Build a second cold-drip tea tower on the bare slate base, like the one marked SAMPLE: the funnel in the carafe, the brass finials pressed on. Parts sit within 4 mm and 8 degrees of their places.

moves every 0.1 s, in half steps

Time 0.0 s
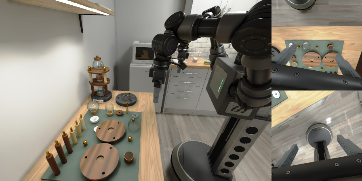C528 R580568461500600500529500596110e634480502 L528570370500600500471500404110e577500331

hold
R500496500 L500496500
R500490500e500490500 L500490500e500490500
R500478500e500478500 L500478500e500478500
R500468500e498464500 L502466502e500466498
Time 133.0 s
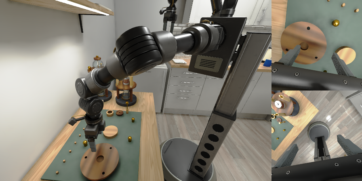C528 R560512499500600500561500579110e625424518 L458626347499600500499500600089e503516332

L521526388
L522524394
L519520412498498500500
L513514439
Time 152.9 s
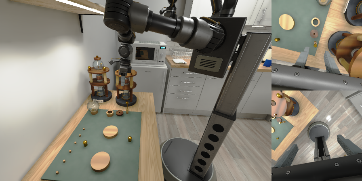C528 R560512499500600500561500579110e625424518 L482587434490599501503500600042e485492378

L491574410500500506500e507566417
L491576412501500508500e512568419
L495578412499500508500e518572418
L497576416501500508500e522564420
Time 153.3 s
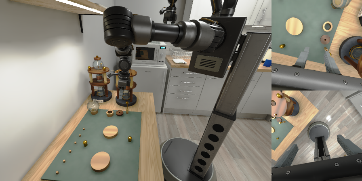C528 R560512499500600500561500579110e625424518 L480602417486599500502500600042e487504362

L503578415501500508500
L509576417501500510500
L519576414501500510500e540550425
L527570414501500512500e546546424
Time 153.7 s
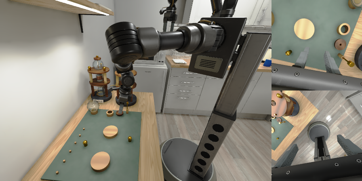C528 R560512499500600500561500579110e625424518 L481619399480598500502500600042e493515348

L537562413501498512500e550536422
L547554412501498512500e556528423
L553544412501500510500
L551538414501500508500
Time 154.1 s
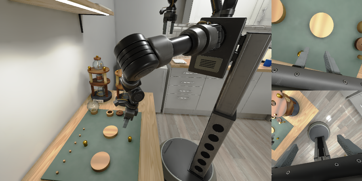C528 R560512499500600500561500579110e625424518 L490630382472596500501500600042e503521333

L541528431
L526522452500500502500
L512512475
hold
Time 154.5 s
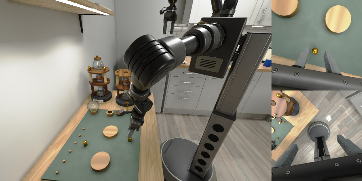C528 R561512499500600500561500579110e625424518 L496634371470596500501500600042e510520325

hold
L500500502
hold
hold
L502516500
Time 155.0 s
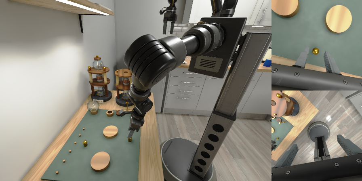C528 R561512499500600500561500579110e625424518 L495634371470596500501500600042e510520325

L502532500
L502542500
L500540500
L502532500
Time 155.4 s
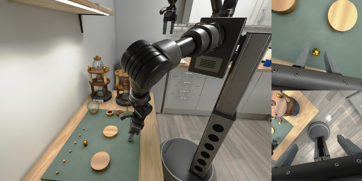C528 R560512499500600500561500579110e625424518 L496641371471596500501500600042e507524329

L502522500500500500472
L500512500
hold
L500502502
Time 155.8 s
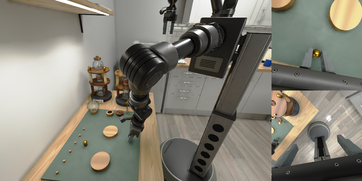C528 R561512499500600500561500579110e625424518 L496644371470596500501500600022e506526331

hold
hold
L500498500
L500478502502500500490
L497454508
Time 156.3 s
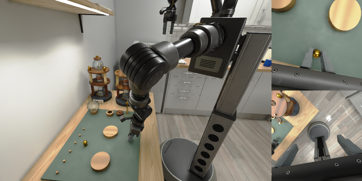C528 R560512499500600500561500579110e625424518 L496642371471596501501500600022e506525330

L488428529500500500500
L476416554
L466416579
L459426592
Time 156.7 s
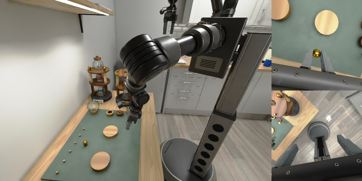C528 R561512499500600500561500579110e625424518 L491627382471596501502499600022e506521329

L456436602
L456442604
L458444606
L458446606
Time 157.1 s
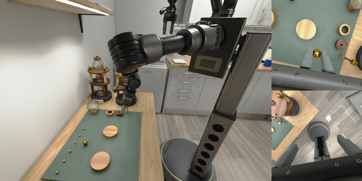C528 R560512499500600500561500579110e625424518 L484617399471596501502500600022e495520345

L460446605
L458442604
L460438599e466456599
L462434597e470434601
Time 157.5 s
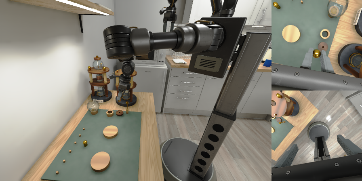C528 R560512499500600500561500579110e625424518 L475605421471596500501500600022e486515364

L461430595e478426598
L463426591e487424589
L463420589e495426585
L467416587e500432578
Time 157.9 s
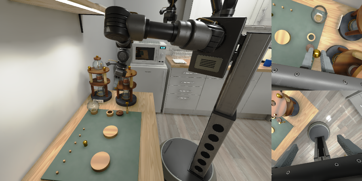C528 R560512499500600500561500579110e625424518 L467590438471596500501500600022e483500382

L471416587e506432580
L475418590e512430581
L482422596e517438589
L490432605e522450595
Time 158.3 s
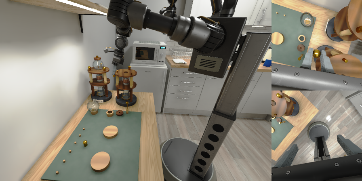C528 R560512499500600500561500579110e625424518 L463577453471596500501500600022e485488397

L503452610e528454606
L511470609e530468606
L515486589e527482588
L515498563e517502561
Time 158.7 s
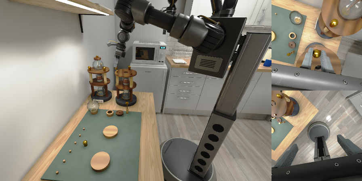C528 R561512499500600500561500579110e625424518 L465570475471596500501500600022e490481417

L509502533e509504531
hold
hold
hold
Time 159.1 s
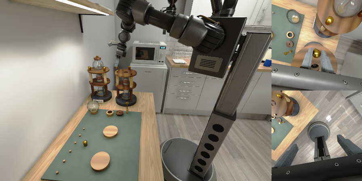C528 R560512499500600500561500579110e625424518 L465570477471596500501500600022e491482421

hold
L502510500
L502520500
L502524498
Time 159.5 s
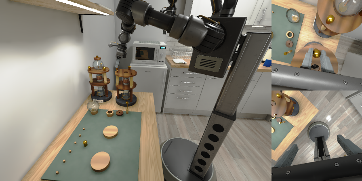C528 R561512499500600500561500579110e625424518 L466572477471596500501500600022e491483421

L500520498
L500516498
L500516500
L500518500
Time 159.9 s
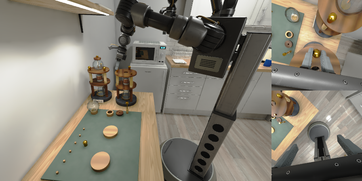C528 R560512499500600500561500579110e625424518 L465575477471596500501500600022e490485422

L500520500
L500514500
hold
hold
hold
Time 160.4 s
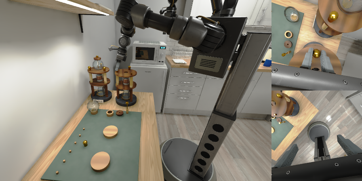C528 R561512499500600500561500579110e625424518 L465578477470595500501500600022e490487422

L500510500
L500516500
L500522500
L498528500
L498530500
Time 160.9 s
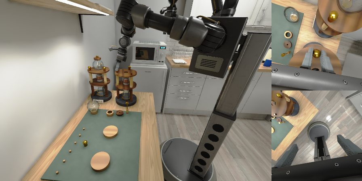C528 R561512498500600500561500579110e625424518 L465578477469595501501499600022e490487422

L498530498
hold
L498526498
L500516498
L500504498
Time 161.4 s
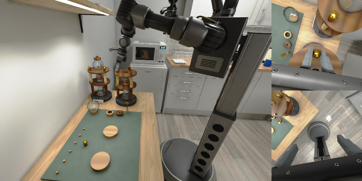C528 R561512498500600500561500579110e625424518 L466578477469595501501499600022e490488422

L500496498
L500492498
L502490498
hold
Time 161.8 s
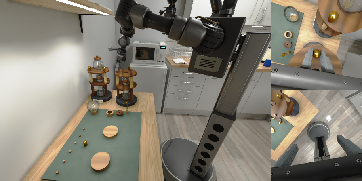C528 R560512499500600500561500579110e625424518 L465578477471596501501500600022e490487422

hold
hold
hold
L500504500
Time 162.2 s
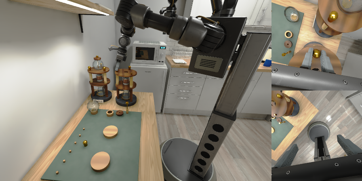C528 R561512499500600500561500579110e625424518 L466577477470596500501500600022e490487422

L500508500
hold
L500502500500500500514
hold
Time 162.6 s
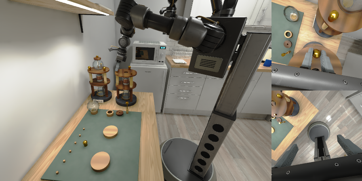C528 R561512499500600500561500579110e625424518 L465578477471596501501500600026e490488422

L500498500
hold
L502496500
L502480500
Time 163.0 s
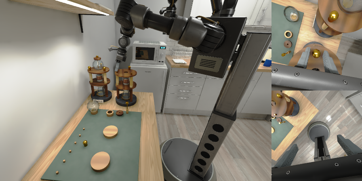C528 R560512499500600500561500579110e625424518 L465578477471596501501500600036e490487422

L502460498
L497442484e506458479
L493440464500498500506
L485456437500494498500
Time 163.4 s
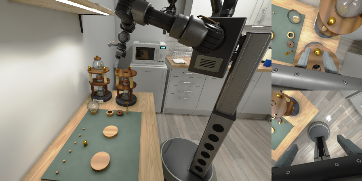C528 R561512499500600500561500579110e625424518 L465569475471596501501500600036e491481418

L475480416500490494500
L466512400499486490500
L460534401499486490500
L460554405501486490500
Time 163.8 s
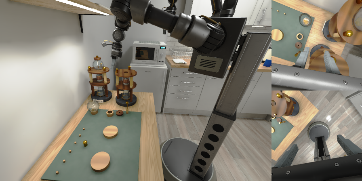C528 R561512499500600500561500579110e625424518 L461568460475597499494500600042e487482403

L459564411501486490500e483538433
L461572415501484490500
L463574419501484492500
L466578420501484492500
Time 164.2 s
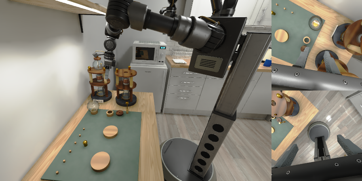C528 R561512499500600500561500579110e625424518 L452582441482598497483500599042e484490391

L466580420502486494500
L466580420502486494500e494562452
L467578418502484494500e496564454
L469574416502484494500e500556454
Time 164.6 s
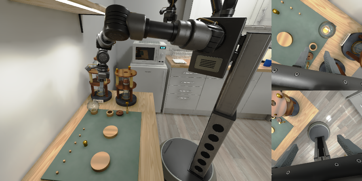C528 R560512499500600500561500579110e625424518 L446596427487599497475500597042e483501382

L471572414502484494500e501548458
L475572412502486494500e503546462
L477568410504486494500e503538464
L480566405504486494500e507540461
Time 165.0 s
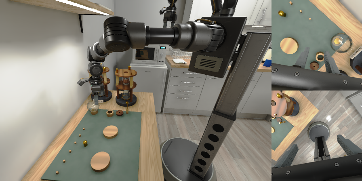C528 R561512499500600500561500579110e625424518 L441611409492600497464500593042e484510374

L482558401504484494500e511544457
L486554399504484494500e513548457
L488552395504484494500
L489548392504486494500
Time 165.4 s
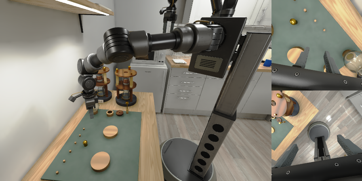C528 R560512499500600500561500579110e625424518 L437622389497600499455500589042e486519367

L492546394502486496500
L494546394502488496500
L494544402502490498500
L496538422500494500500
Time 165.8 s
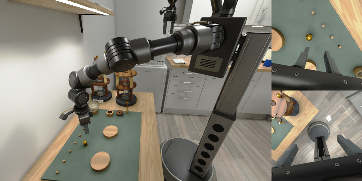C528 R560512499500600500561500579110e625424518 L436630372500600500448500586042e488526363

L496528446
L498516474
hold
hold
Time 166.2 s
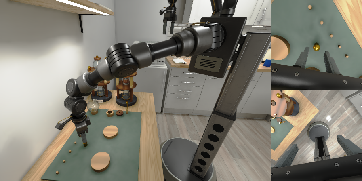C528 R560512499500600500561500579110e625424518 L436635362500600500447500585042e489530363

hold
hold
L502516500
L502532500
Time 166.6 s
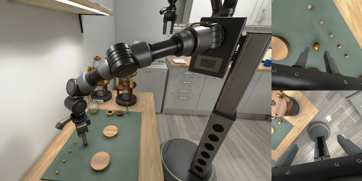C528 R561512499500600500561500579110e625424518 L436635362500600500447500585042e489530363

L502542500
L500538500500498500500
L500530500
L502522500500500500472
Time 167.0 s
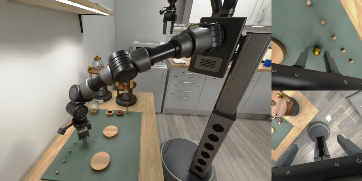C528 R560512499500600500561500579110e625424518 L436643362500600500446500584042e489537367

L502512500
L502506500
L500502500
hold
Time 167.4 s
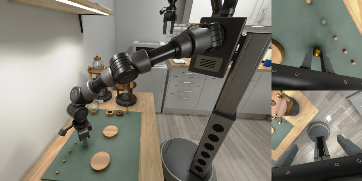C528 R561512499500600500561500579110e625424518 L436645362500600500446500584022e490539368

hold
L500498500
L500480500
L500456502
L501426516500502500500
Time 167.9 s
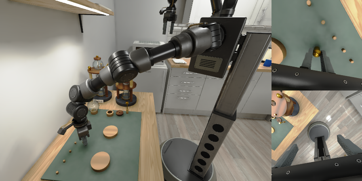C528 R560512499500600500561500579110e625424518 L436643362500600500446500584022e489535366

L505406532500506500500
L506400552500512500500
L509404563500516500500
L510412575500518498500e494434498
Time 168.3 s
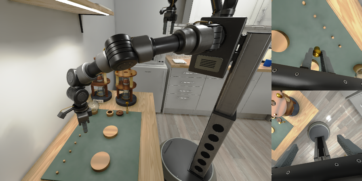C528 R561512499500600500561500579110e625424518 L437624370499600500452500588022e489521359

L512418581500520498500
L517424585500520498500
L521428591500520500500
L525434592500518500500
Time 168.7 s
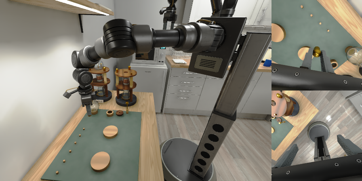C528 R560512499500600500561500579110e625424518 L440609386500600500464500593022e487511360

L528438598502518500500
L532444598500520498500
L536448599500520498500
L540452599500520498500e490468547
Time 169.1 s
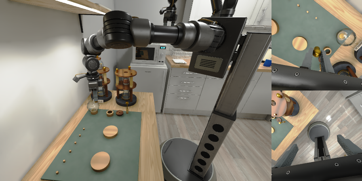C528 R560512499500600500561500579110e625424518 L445598405500600500476500597022e486505366

L546456599500520500500e492470545
L552460596500520500500e492472549
L558462594500520500500e494474549
L559458592502520498500
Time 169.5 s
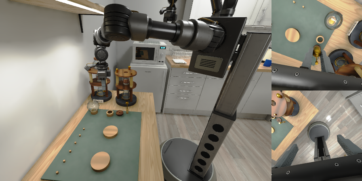C528 R560512499500600500561500579110e625424518 L455590424499600500489500599022e484499375

L563458587500518498500
L567454585500518500500e500458556
L571452583500520500500e505448558
L572450577500520500500e506452556
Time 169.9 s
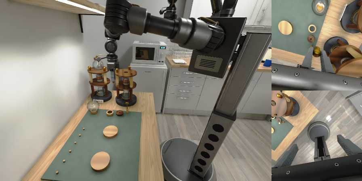C528 R560512499500600500561500579110e625424518 L467581440499600500502500600022e484492385

L574450576500520498500e511450559
L576454574500520498500e515446563
L576458574500520498500
L580468574500518500500
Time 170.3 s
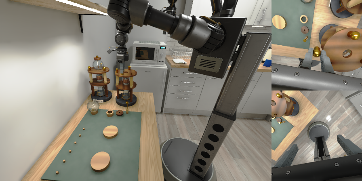C528 R560512499500600500561500579110e625424518 L481573454500600500515500599022e487482397

L578480570500514500500
L565494555
L547502538
L524502520
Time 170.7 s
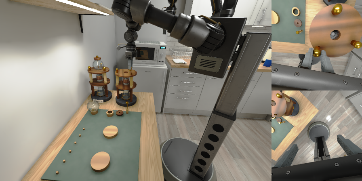C528 R561512499500600500561500579110e625424518 L494570466500600499521501598022e488480408

L509502507
hold
hold
hold
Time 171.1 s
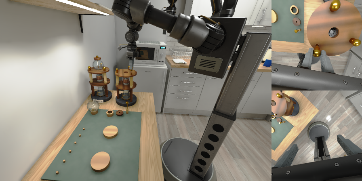C528 R560512499500600500561500579110e625424518 L495571466500600500521500598022e489481410

L502510500
L504520500500502500500
L504524500
L500520500
